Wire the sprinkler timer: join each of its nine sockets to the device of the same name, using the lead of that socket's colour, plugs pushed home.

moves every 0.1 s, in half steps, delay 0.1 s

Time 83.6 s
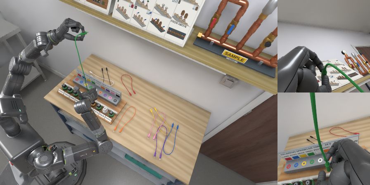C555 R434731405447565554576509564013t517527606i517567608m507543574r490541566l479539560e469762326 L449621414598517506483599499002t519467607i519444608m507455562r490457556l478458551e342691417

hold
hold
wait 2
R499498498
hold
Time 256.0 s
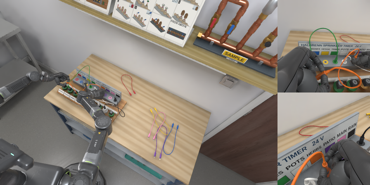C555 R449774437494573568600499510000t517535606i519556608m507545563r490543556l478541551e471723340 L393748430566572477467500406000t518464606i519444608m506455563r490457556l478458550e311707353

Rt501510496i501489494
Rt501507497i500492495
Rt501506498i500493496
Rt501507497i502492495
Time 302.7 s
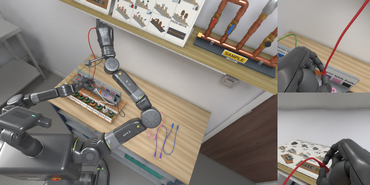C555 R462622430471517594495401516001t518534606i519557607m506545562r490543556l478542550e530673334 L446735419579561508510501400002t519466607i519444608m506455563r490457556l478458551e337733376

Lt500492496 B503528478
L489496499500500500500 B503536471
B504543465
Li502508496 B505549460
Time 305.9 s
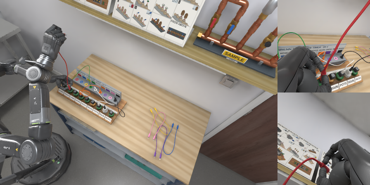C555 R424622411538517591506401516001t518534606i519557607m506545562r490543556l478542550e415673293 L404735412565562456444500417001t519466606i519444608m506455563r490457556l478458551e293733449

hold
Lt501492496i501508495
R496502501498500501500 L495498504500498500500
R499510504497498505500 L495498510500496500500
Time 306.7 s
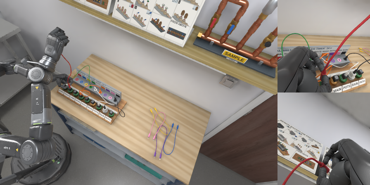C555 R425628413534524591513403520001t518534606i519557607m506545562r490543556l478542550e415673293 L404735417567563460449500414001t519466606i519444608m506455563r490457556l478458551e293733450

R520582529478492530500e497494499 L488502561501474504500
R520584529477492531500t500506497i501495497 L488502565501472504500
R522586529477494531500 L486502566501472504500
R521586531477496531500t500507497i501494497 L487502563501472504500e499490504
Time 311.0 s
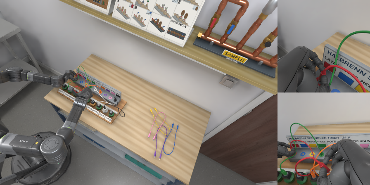C555 R421748415446572544564500577001t517535606i518557608m506545562r490543556l478542550e422694299 L398771466561574530543502410001t517465606i519444608m506455563r490457556l478458551e302740439

L496506501
L498504501
L498504501
hold
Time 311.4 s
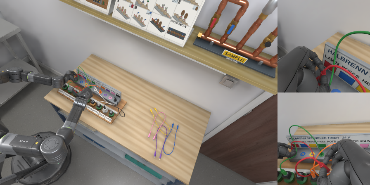C555 R421748415446572544564500577001t517535606i518557608m506545562r490543556l478542550e422694299 L398773466561573531544502410001t517465606i519444608m506455563r490457556l478458551e302741438

hold
hold
L496500499499500503500t502487493i502513492
L493500498498500507500
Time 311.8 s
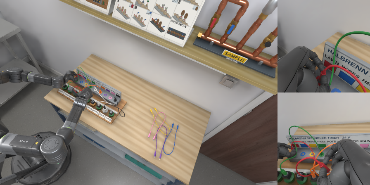C555 R421748415446572544564500577001t517535606i518557608m506545562r490543556l478542550e422694299 L398773466561573531544502410001t517465606i519444608m506455563r490457556l478458551e302741438

L493498498496500508500i502513492
L493498498496500508500
L494500500497500505500
hold
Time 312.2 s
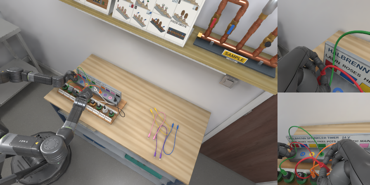C555 R421748415446572544564500577001t517535606i518557608m506545562r490543556l478542550e422694299 L398773466557577529543502410001t517466606i519444609m506455563r490457556l478458551e303740438

hold
hold
hold
hold
L497502497504500501500
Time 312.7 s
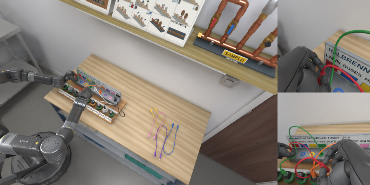C555 R421748415446572544564500577001t517535606i518557608m506545562r490543556l478542550e422694299 L397773466556577529543502410001t518466606i519444608m506455563r490457556l478458551e303740438

L497506497506500500500
L497510497506500500500
L495510497
L495510497
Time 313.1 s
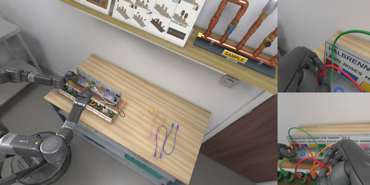C555 R421748415446572544564500577001t517535606i518557608m506545562r490543556l478542550e422694299 L398774466556576532543506410001t518465606i519444609m506455563r490457556l478458551e303741437

L496510499
hold
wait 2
L496502499t501488495
L497498497500500500500t500491497i501508495m500500503r500501502l500501501
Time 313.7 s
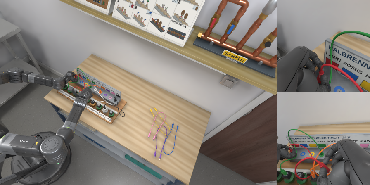C555 R421748415446572544564500577001t517535606i518557608m506545562r490543556l478542550e422694299 L398775466556576532543506410000t518464605i519445608m506455563r490457556l478458551e303741437

L497490497497500499500t500498500i500500498m500501506r500501503l501502505
L495480497494500496500t499502501i499495499m500501510r500503508l501502508
L495472497494500494500t500503501i500495499r500501505l501502506
L495470497494500494500t500503501i500496500l500501504
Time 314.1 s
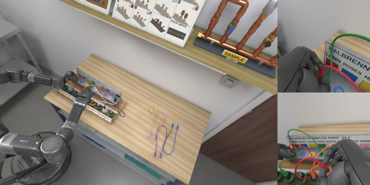C555 R421748415446572544564500577001t517535606i518557608m506545562r490543556l478542550e422694299 L397773465557576530543503410002t518466606i518441608m507457570r490459561l479460557e303741438

L496482499m500500502r500500502
Lt500501500m500500502l500500502
Li500501500r500500502
Lr500500502
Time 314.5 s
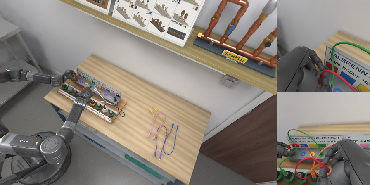C555 R421748415446572544564500577001t517535606i518557608m506545562r490543556l478542550e422694299 L397770465559576528543500410005t518468606i518438608m507457574r490459564l478461559e302740439

hold
L495498497t500495500i500505500r500501501
L493500498
L491500499499500498500
Lt500500499i500502499
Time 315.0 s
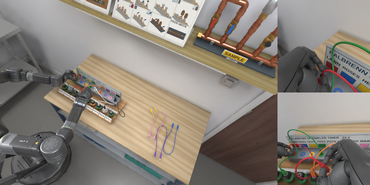C555 R421748415446572544564500577001t517535606i518557608m506545562r490543556l478542550e422694299 L397770465559576528543500410000t518464606i518442608m507457574r490460566l478461560e302740439

L497502499t501493495i502508495m500500498r500499498l501500498
L500506500t500499500i500501500m499500500r500499500l501500500
L500510500t500496498i501505498m500500499r500500499l500500499
L501514502t501490495i502511495m500500497r500500498l500500498e504500499
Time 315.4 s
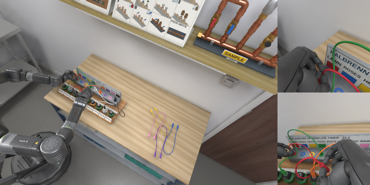C555 R421748415446572544564500577001t517535606i518557608m506545562r490543556l478542550e422694299 L397771465559575528543500410000t518463605i519444607m506457573r490459565l479461559e301741439

L501518502t501487492i503514491r500500497e502500499
L499526503t500488493i502513493m500500497r500500497l501499497
L496532501t500489494i502511494m500500497r500500497
Rt501504498 L496530501i502510495m500500497r500500497l501499498
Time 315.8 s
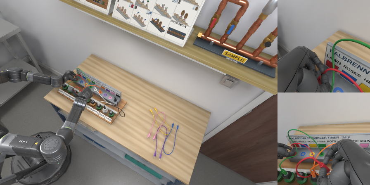C555 R421748414446572544564500577001t517535606i518557608m506545562r490543556l478542550e422694299 L397773465560575529543500410000t520464606i519445607m506456571r490460562l479461557e302741439

L496532501t499490495m500500497r500500497l500500498
L497530503499500503500t498488495i500511495m500500497l500500498
Lt498487494i499512495m500500497r500499497l500500498
Rt501506498i501494497 Li499513494m500500497l500499498
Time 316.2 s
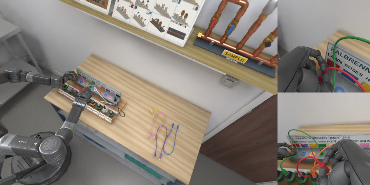C555 R421748414447572544564500577001t518534606i519557608m506545562r490543556l478542550e422694299 L397773465560574529543500410000t522464605i522445606m506456567r490460559l479460554e301742439

Lt499486493l500499498
Lm500499498r499499499
Li502512494r499499499l500499499
Lt499487494m500499499
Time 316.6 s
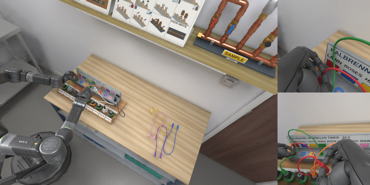C555 R421748414447572544564500577001t518534607i519557608m506545562r490543556l478542550e422694299 L397773465561574529543500410000t521464605i520445606m506456564r490459557l478459552e301742439

R498500507500504500500 L498516501498500501500t498491496i501508497m500500502r500500501l500500501
R495498510501508502500 L496502499500500500500t498500500i500497500m500500506r500501504
R491496511501514502500e498480507 L496498499502500499500t497508503i498489502m500501509r500502508l501503505
R487494513503518501500e497474511 L493496498t497510503i498487502m500499507l501502506
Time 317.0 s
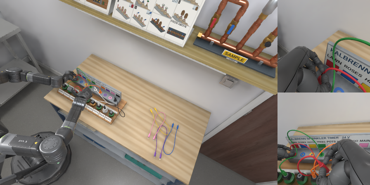C555 R421748415447572546566500575001t518535607i519557608m506545562r490543556l478542550e422693300 L397773465561574529543500410000t520464605i519445606m506456565r490458558l478459552e301742439

R480494511503518501500e498480507 L490494495t497512504
R478494511503520503500e501504504 L487492492t498506500i499497500m500500502r500500502l500500504
R481496513503524503500e504528501 L483490493t500501499m500501502r500500502l500500502
R482494516505528503500e506540500 L480484492t500498498
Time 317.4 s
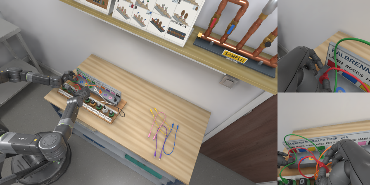C555 R418747418453570553575500567001t518535607i519557608m506545562r490543556l478542550e421690301 L396772465561574529543501410016t517475608i517432608m506455572r490460565l479461558e300742440

R482492521506532500500 L473472490
R478490524507536502500 L468460485
R475488525509538501500 L464448487499504498500e475486525
R475488525509538501500 L461444485499510498500e468482530
